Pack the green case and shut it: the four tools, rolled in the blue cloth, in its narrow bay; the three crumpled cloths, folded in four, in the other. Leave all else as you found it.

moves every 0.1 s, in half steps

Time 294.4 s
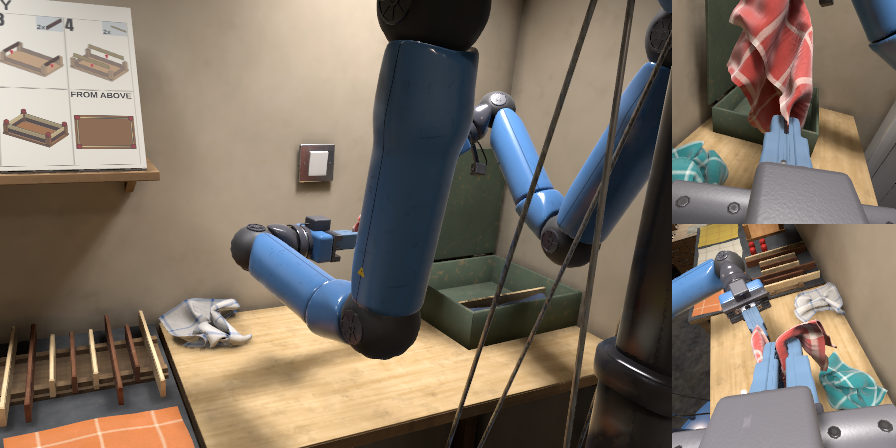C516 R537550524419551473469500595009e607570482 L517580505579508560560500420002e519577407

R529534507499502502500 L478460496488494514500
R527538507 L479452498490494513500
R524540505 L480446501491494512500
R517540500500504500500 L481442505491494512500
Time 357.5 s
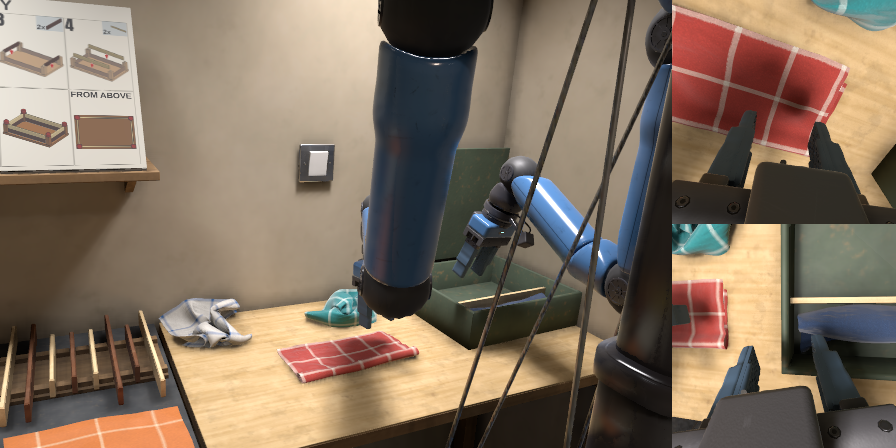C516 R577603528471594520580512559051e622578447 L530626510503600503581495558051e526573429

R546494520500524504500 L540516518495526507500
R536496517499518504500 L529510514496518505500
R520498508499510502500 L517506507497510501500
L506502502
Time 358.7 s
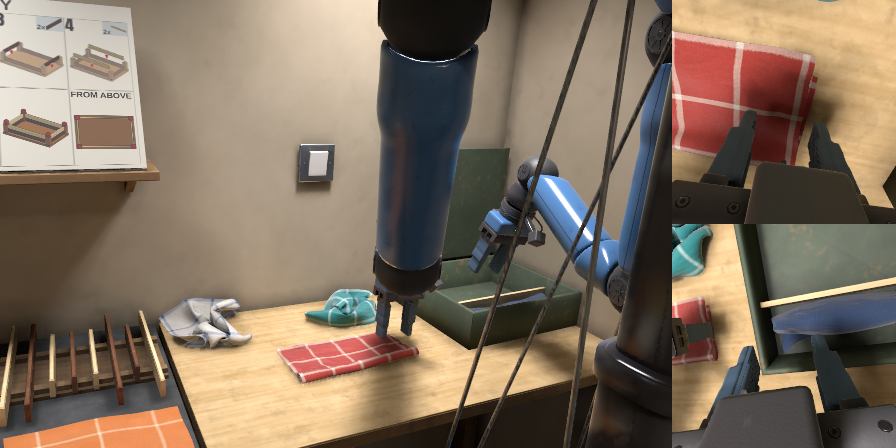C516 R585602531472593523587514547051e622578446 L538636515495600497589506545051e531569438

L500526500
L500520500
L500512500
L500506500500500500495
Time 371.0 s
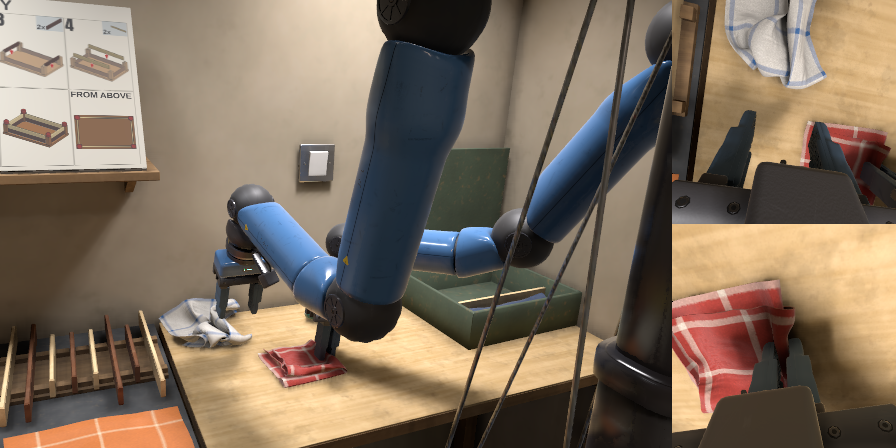C516 R503640497488599493589514543011e581566467 L460617494486595527589500545052e514576414

hold
hold
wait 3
R502500501501500498512
R502502501502500494526
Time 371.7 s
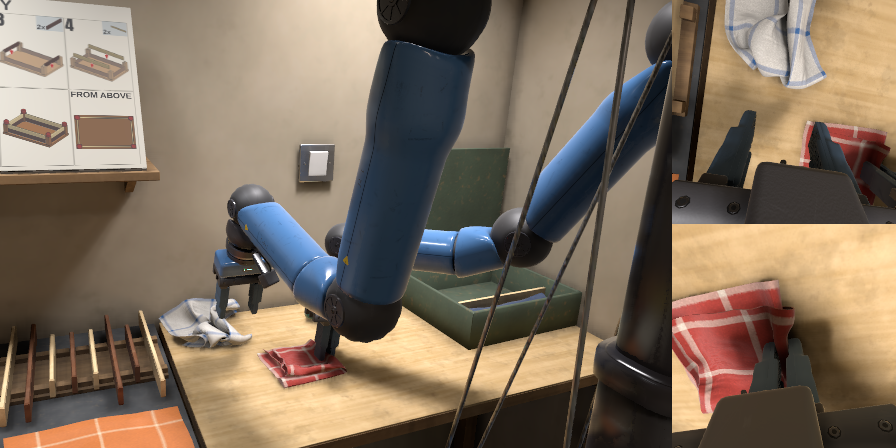C516 R503641497489599494589513543010e580566467 L460617494486595527589500545052e514576414

R500502500502500494500
R500500500502500494540
R501500498505500493500
R501500498505500493537
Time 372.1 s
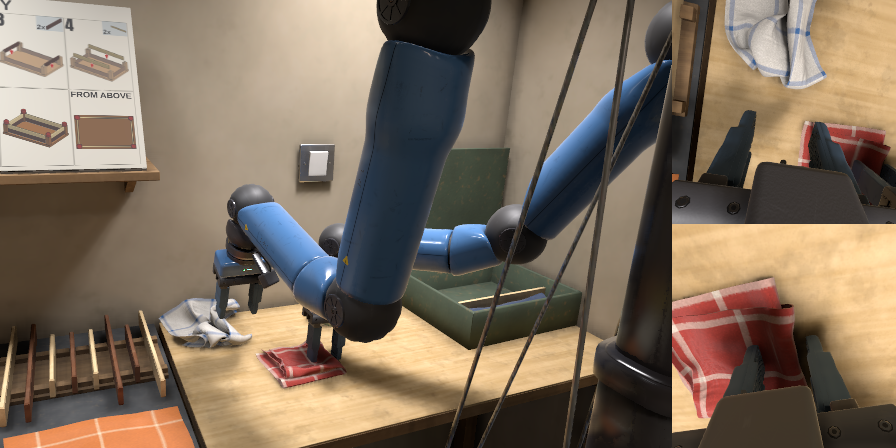C516 R503641497494600497590507544049e578564467 L460617495486595527589500545052e514576414

hold
R500498500501500496500
hold
hold
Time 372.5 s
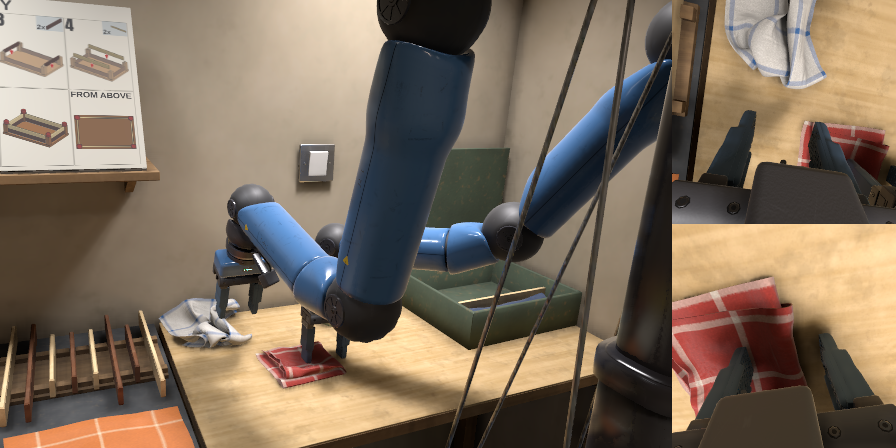C516 R503641497496600498590505544064e577564467 L460617494486595527589500545052e514576414

hold
R493498495501500498500
R486498492501498496500
R489502496501500496500
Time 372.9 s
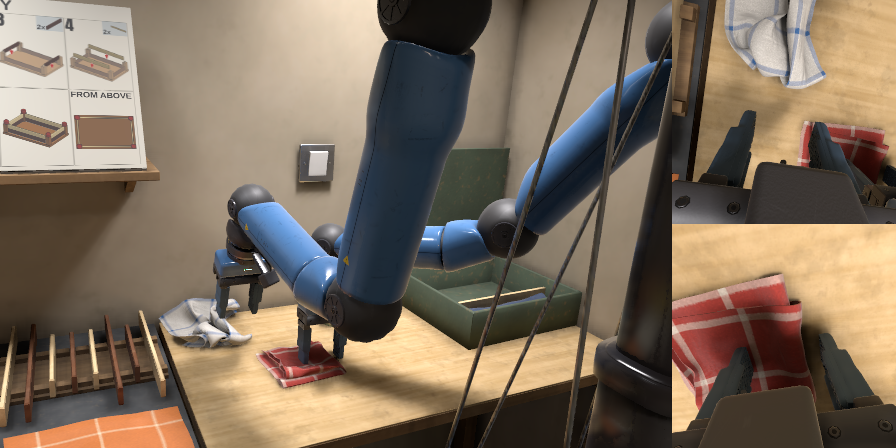C516 R501641496498600498590503544064e574562467 L460617495486595527589500545052e514576414

R494506498501500496500
hold
L500500500
hold
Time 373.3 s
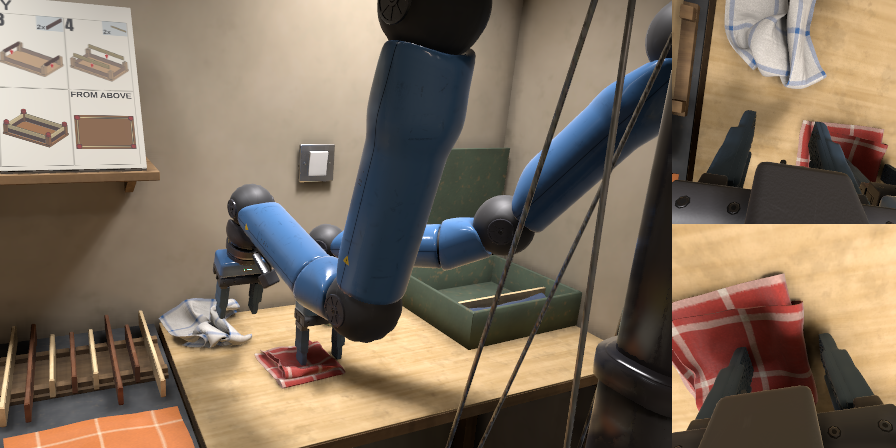C516 R501641496499600499590502544064e573561467 L460617494486595527589501545052e514576414

hold
R499504497500500500495
R497504497500500500489
R497504497
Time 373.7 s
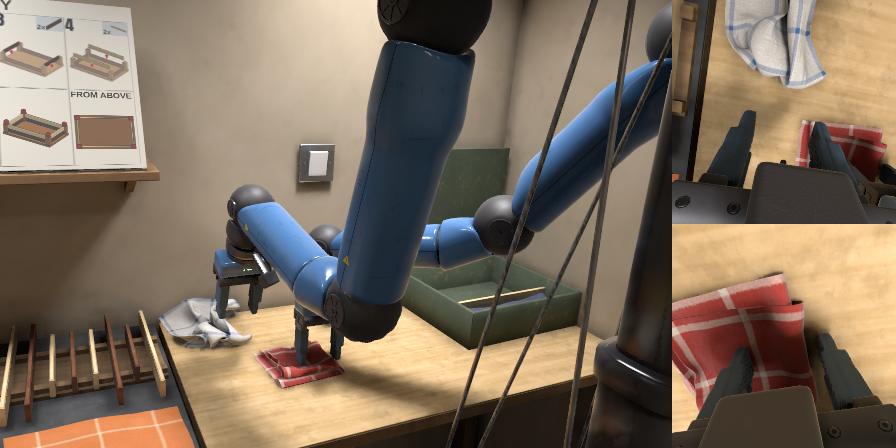C516 R500641495498600499590502544056e573561467 L460617494486595527589500545052e514576414

R495504496500500500484
R497504497
R497504497500500500493
R495504496
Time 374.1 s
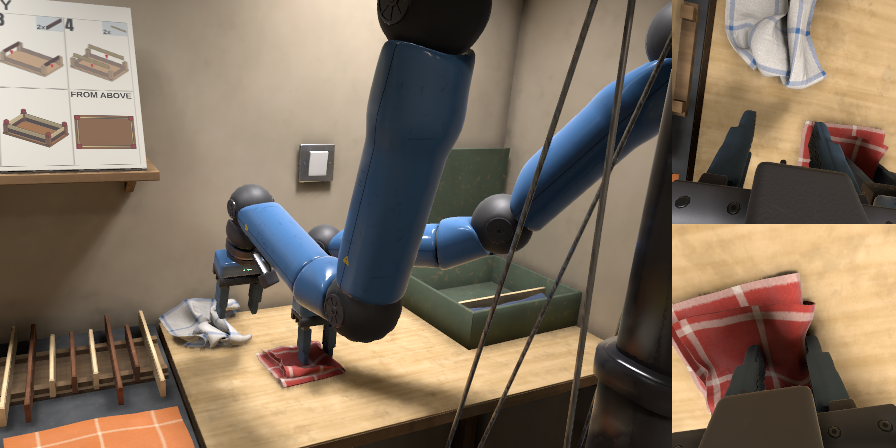C516 R499641495497600499590503544040e572560467 L460617494486595527589500545052e514576414

R495504496500500500494
R495504496499500502500
R497504497497500501494
R495504496
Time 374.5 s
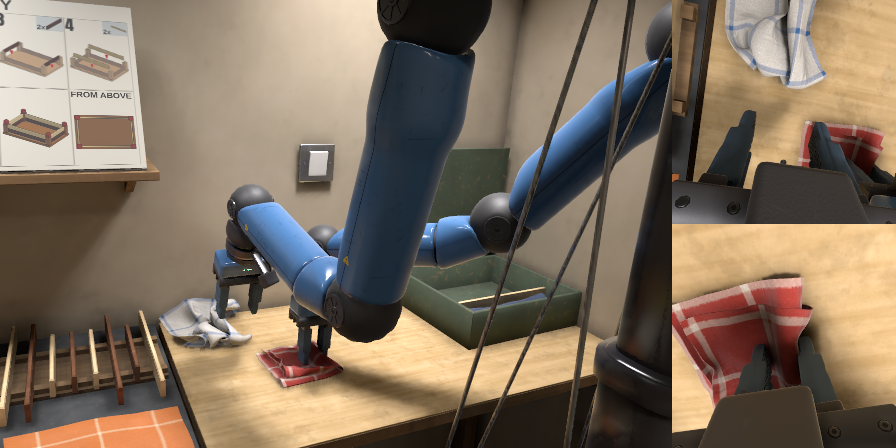C516 R497641494496600498590505544028e571560467 L460617494486595527589500545052e514576414

R495504496500500500494
R495504496
R497504497500500500493
R495504496499500502500
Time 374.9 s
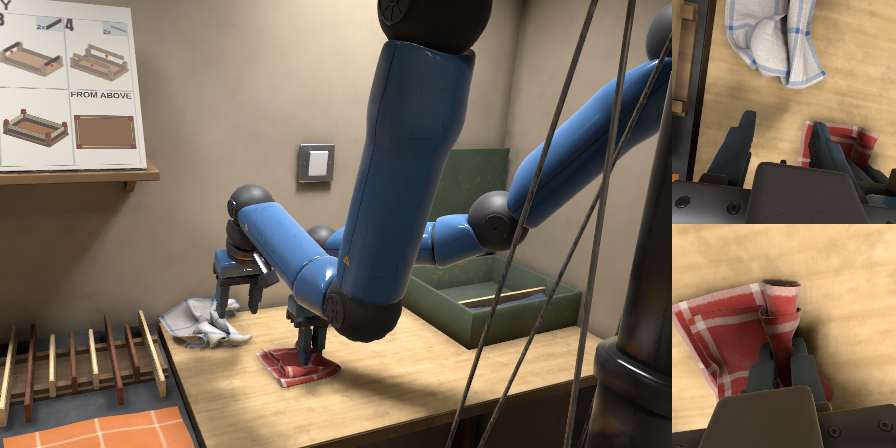C516 R496641494495600498590505544016e570559467 L460617494486595527589500545052e514576414

R495504496497500501493
R494504498
R494504498500500500494
R497504497499500502494
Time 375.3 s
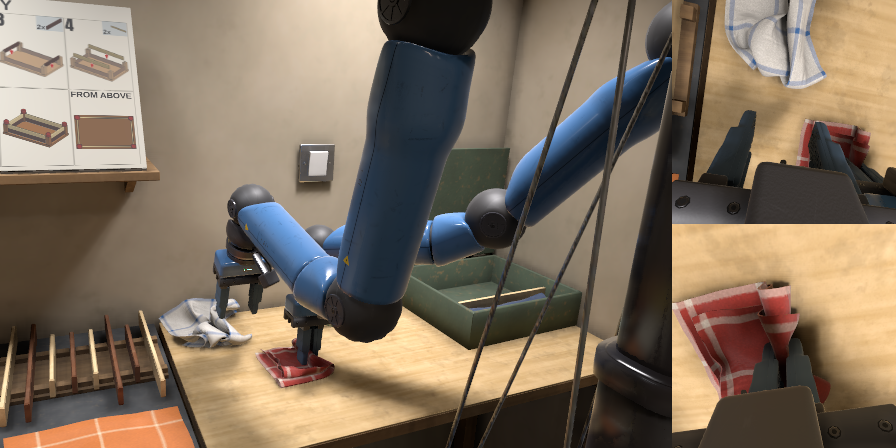C516 R495641493495600497590506544010e569558468 L460617494486595527589500545052e514576414

R499504497499500502495
R499504497500500500495
R501504498500500500495
hold
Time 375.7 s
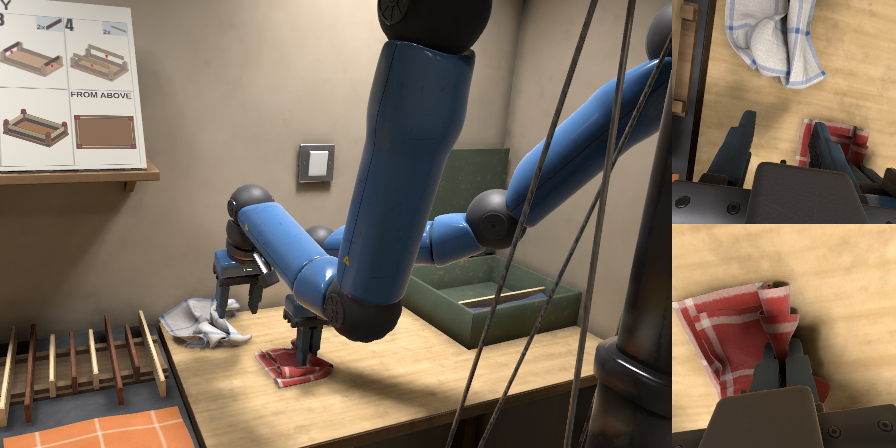C516 R495641493494600497589507544010e569559467 L460617494486595527589500545052e514576414

hold
R502490501498500506500
R503472503496500511500
R504456506495500517500
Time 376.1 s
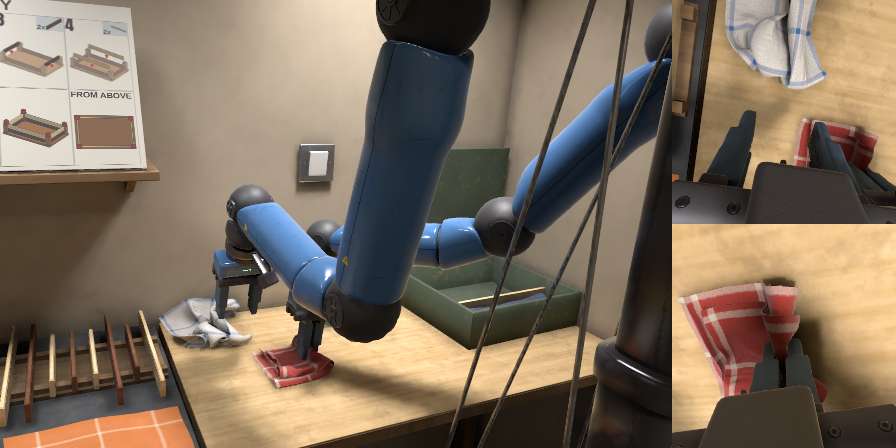C516 R495637493488599495589513544010e573562467 L460617494486595527589500545052e514576414

R510446508496500522500
R517444511496500522500
R521446517497500518500
R523450522499500514500
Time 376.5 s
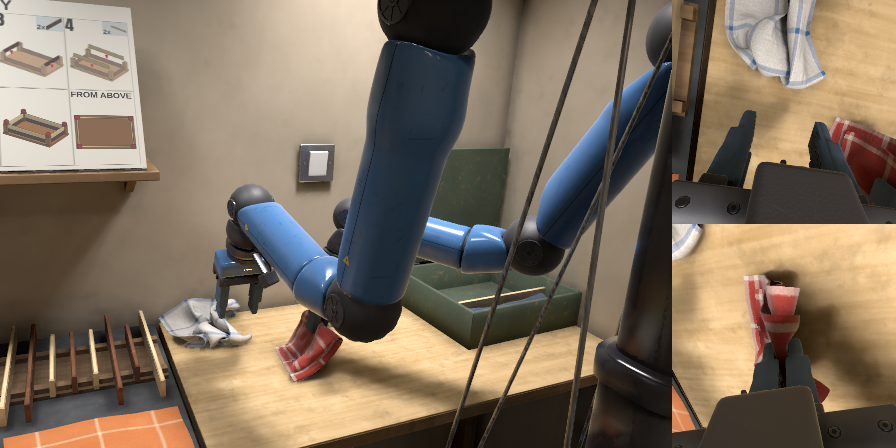C516 R499625496473596493586527543010e585568465 L460617494486595527589500545052e514576414

R527452528499500514500
R530456532498502516500
R530460532499502514500
R533464530500500511500
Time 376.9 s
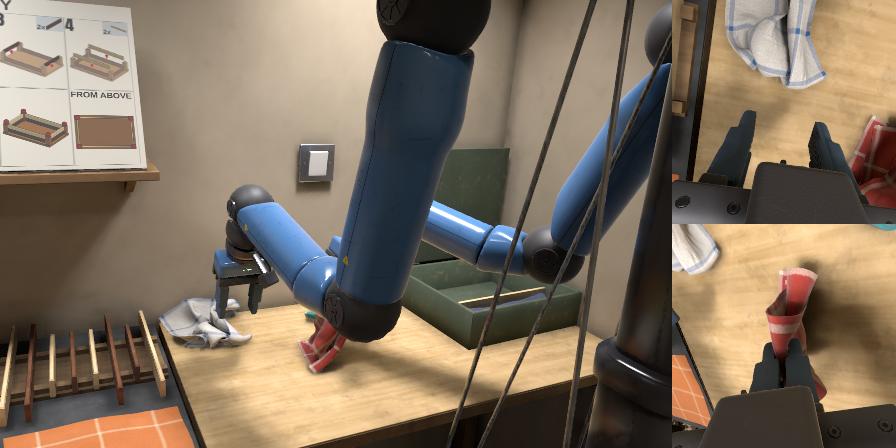C516 R505615503462592492582537542010e593572465 L460617495486595527589500545052e514576414

R535468531499500508500
R534470533500500506500
R536470534500498504500
R537470536502498505500
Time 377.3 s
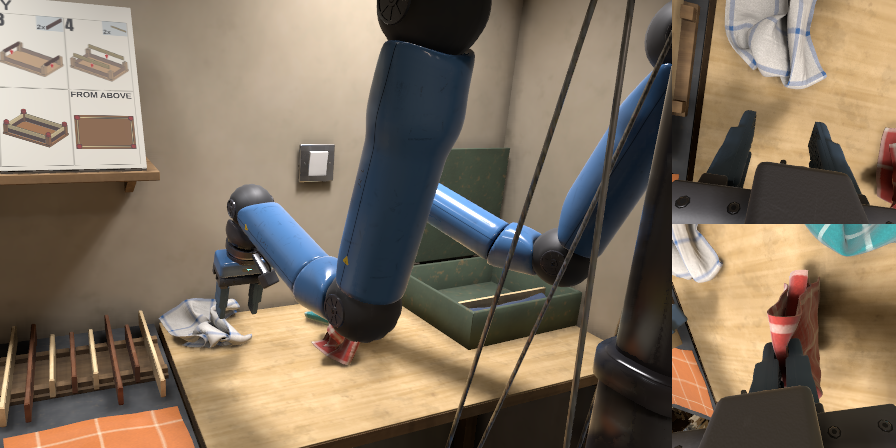C516 R513608511458590492580542543010e598573466 L460617494486595527589500545052e514576414

R538474539502500505500
R541476538500500506500
R540478540500500506500
R542480540502500505500
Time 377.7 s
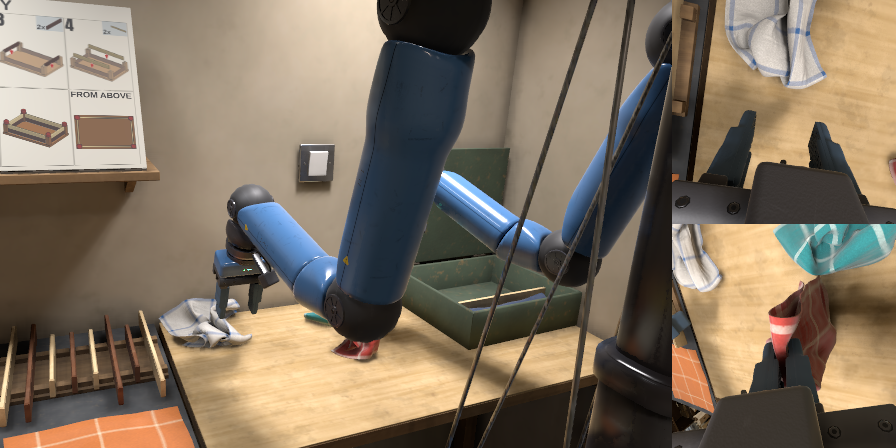C516 R522603520453588492578545543010e602573468 L460617494486595527589500545052e514576414

R542484540502500505500
R533488535500500504500
R526492527
R514496514
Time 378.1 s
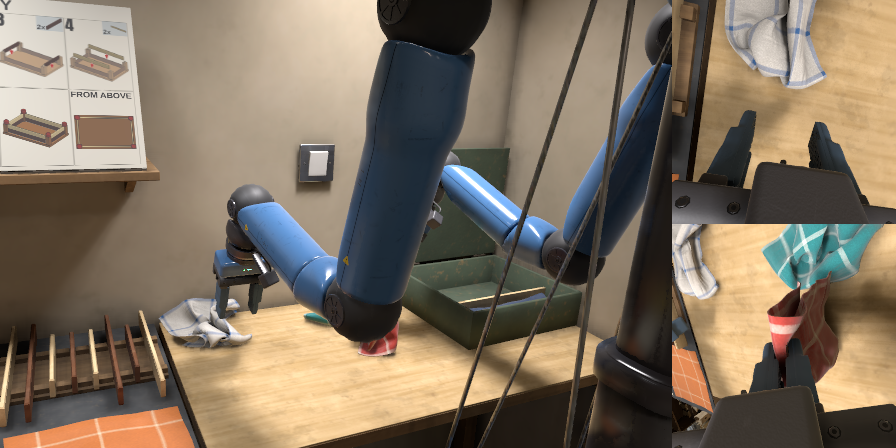C516 R529600527451587493577547544010e604573470 L460617495486595527589500545052e514576414

hold
hold
hold
hold
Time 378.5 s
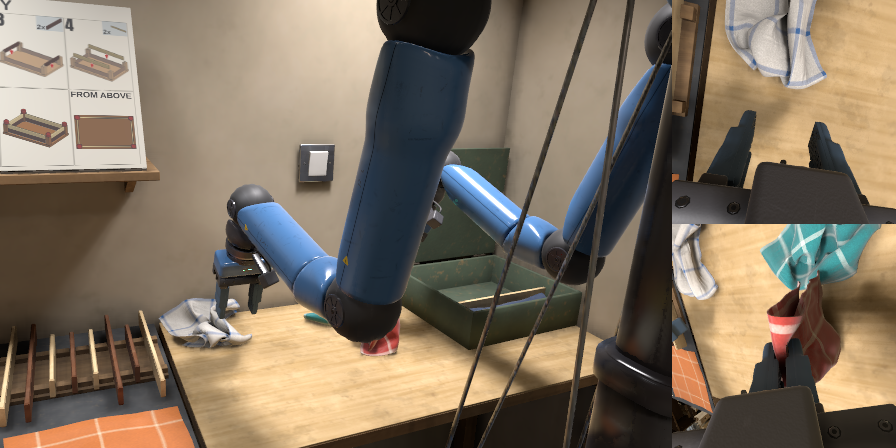C516 R529600527451587493577547544010e604573470 L460617494486595527589500545052e514576414

hold
hold
hold
hold
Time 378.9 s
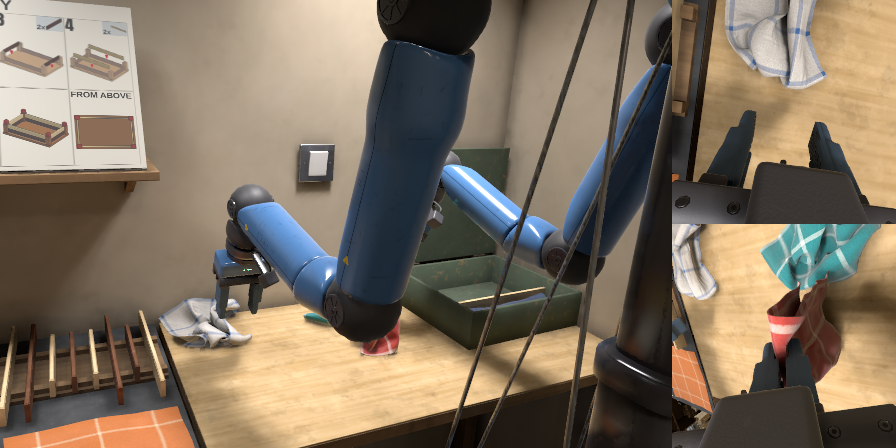C516 R529600527451587493577547544010e604573470 L460617495486595527589500545052e514576414

hold
hold
R509498504 L517500500500498496500
R518496509 L534500501499494493495
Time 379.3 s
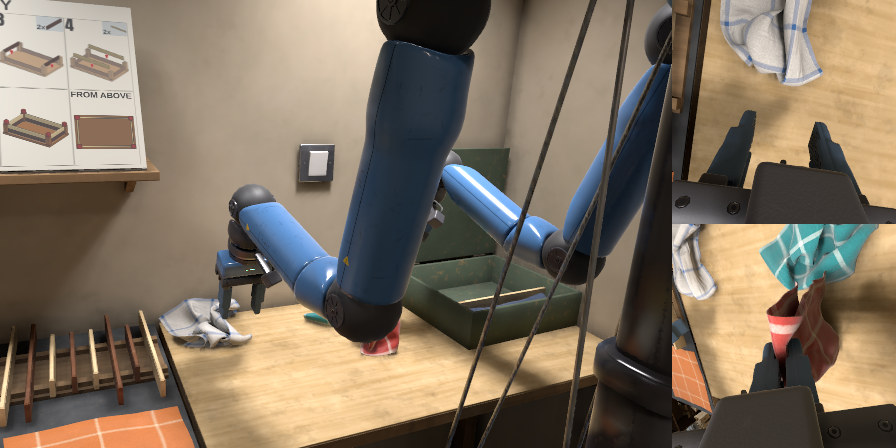C516 R531600527451587493577547544010e604573470 L463617495487596527588499547052e515576414

R527494513 L551502503497492490500
R533494515 L561504503498490488492
R534494518 L566504503497490486500
R534494518 L568504503497490486495
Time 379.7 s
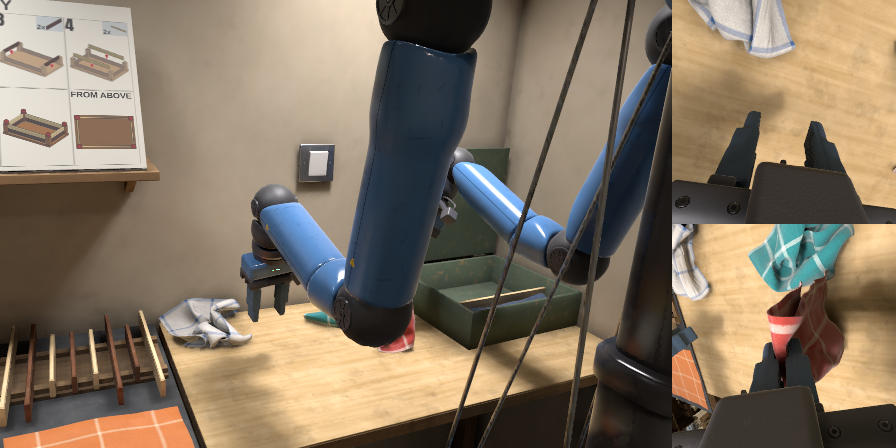C516 R538599531451587493577547544010e606573471 L476618495494597524584492553042e517576413

R534494518 L565506504497490486500
R532494517 L565508504498490484500
R527496513 L565508504497490486500
R520496510 L564508506497490486497
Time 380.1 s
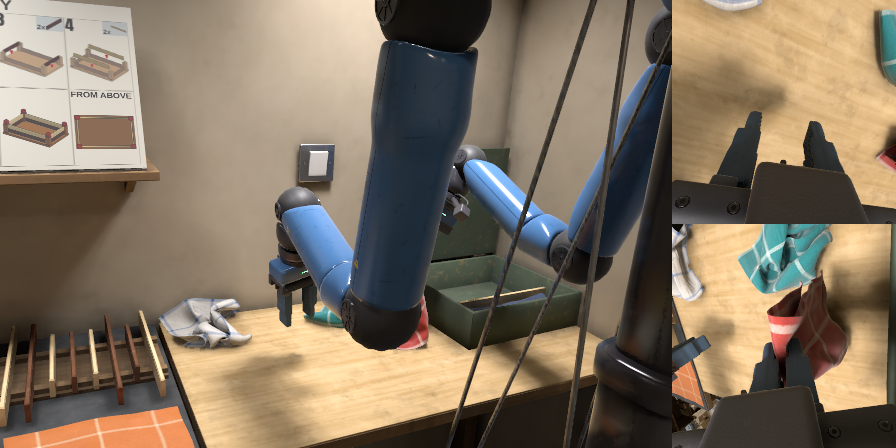C516 R544598534451587493577547544010e608573472 L491620496502598522578485560039e520577411

R511498504 L564508506496490488500
L562512506496492490500
L561514505496492490500
L561516505496492490500
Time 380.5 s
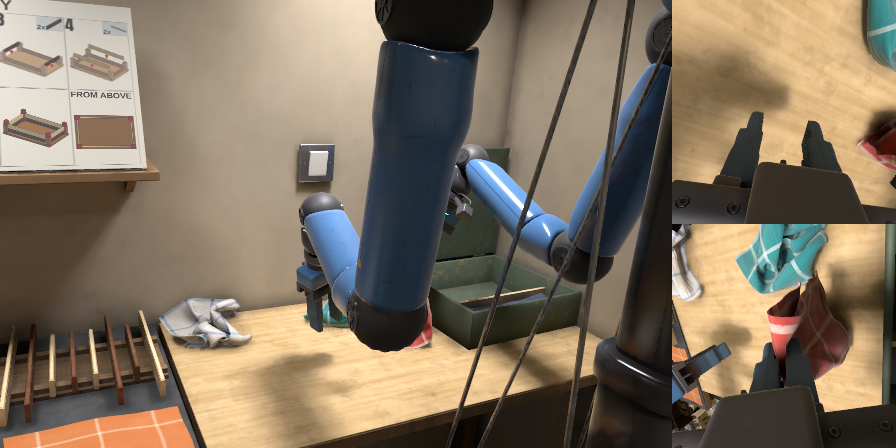C516 R545598535451587493577547544010e609573472 L505623498509598519572481566039e522577411

L562520507496492490500
L559520509495492491497
L549516507495494491500
L537512504497494492500
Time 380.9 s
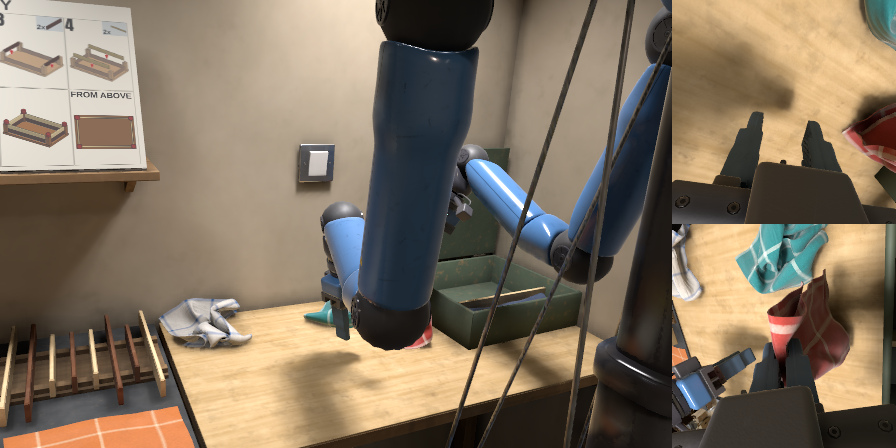C516 R545598535451587493577547544010e609573472 L517627499515598515567479571039e523577412

L518506503
L504502500
hold
hold
hold
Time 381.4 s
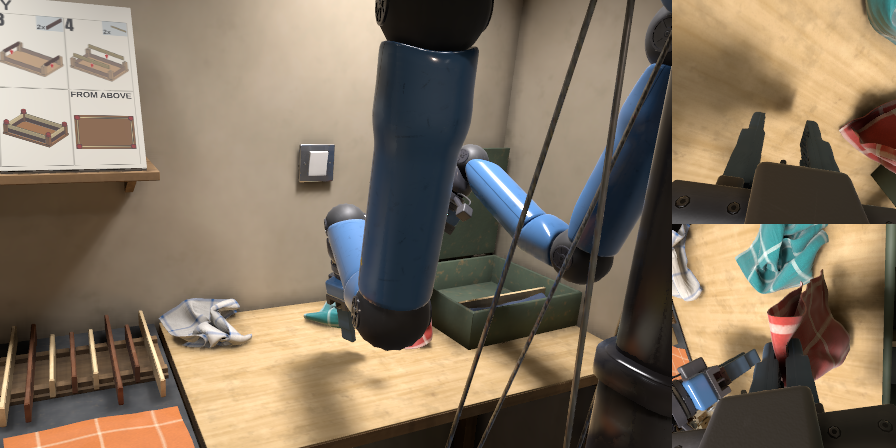C516 R545598535451587493577547544010e609573472 L518628499515598515566478572036e523577412

hold
R500496500502500501500 L496498499
R502482501507496499500 L483492493501504503500
R502466501513494494500 L465484486502508505500
R504456500521490491500 L447476477505512509500
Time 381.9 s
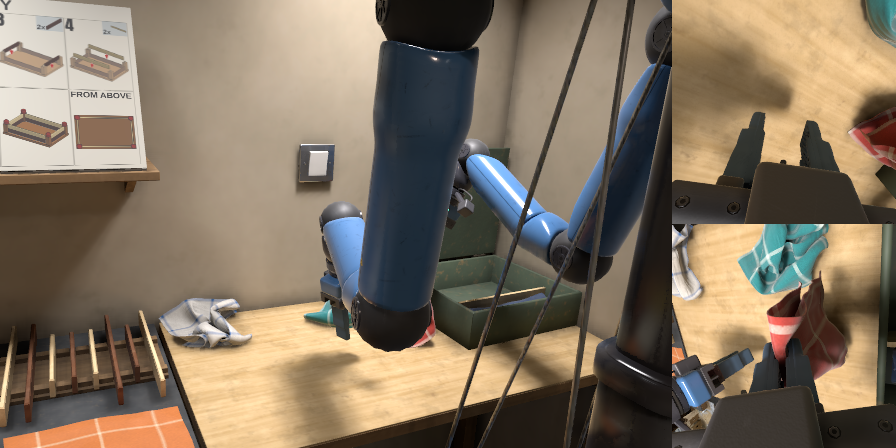C516 R546594535453588496577543548010e608573472 L514626498514598516569479569036e523577411

R505456498527486487500 L435474470504516510500
R505470493527484485500 L428472469504516510500
R501490487524482484500 L426474470506516511500
R488512476517480483500 L428476471506516511500
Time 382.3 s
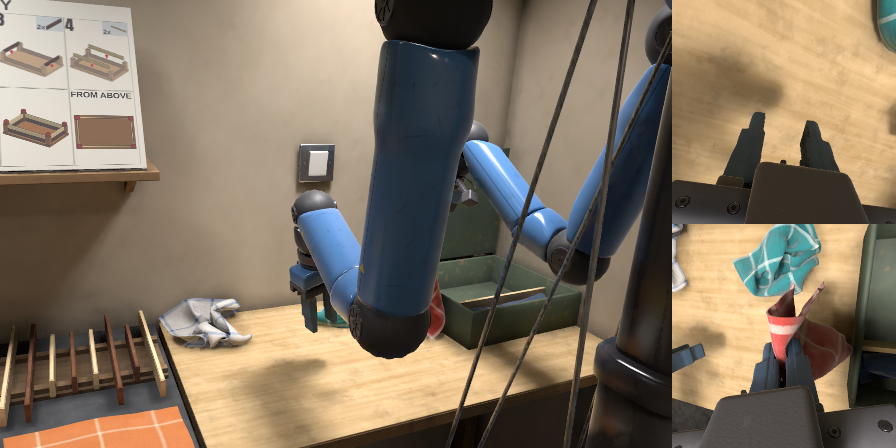C516 R546588534462592509573524564010e606574471 L499620491508598519578482559036e522577407

R474528464514478482500 L428478471504516510500
R470536458510480480500 L426480470504516510500
R470538458507482483500 L426482470504518510500
R471538458503486488500 L426482470505518509500
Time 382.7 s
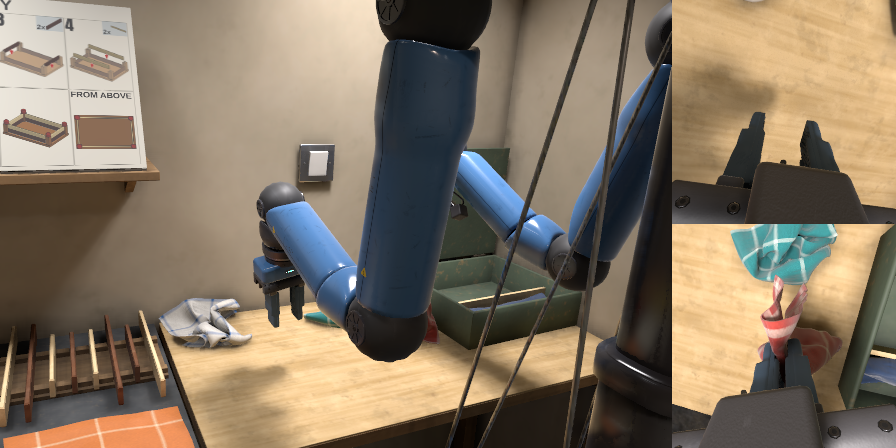C516 R540595525474596512564508576009e604574466 L482615485504597522587486547036e521577406

R473538459502490490500 L427482473505518509500
R474540462499492491500 L427484473505520509500
R476542462499494493500 L428488471505520509500
R476542462499494493500 L439492475504516506500
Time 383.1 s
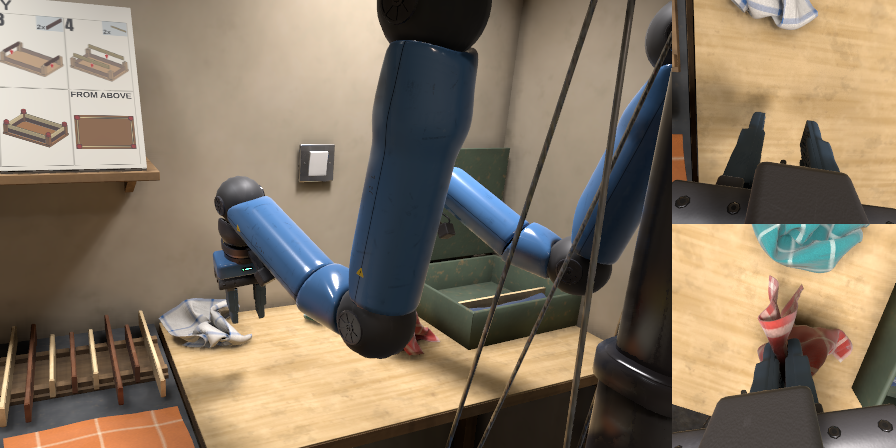C516 R534604516480597511560503580009e604575462 L466612478502596526594489533036e518577407

R476542462499492491500 L455494484502512505500
R476542462499492491500 L477496493
R476540462499494493500 L494498498
R477540461497496492500
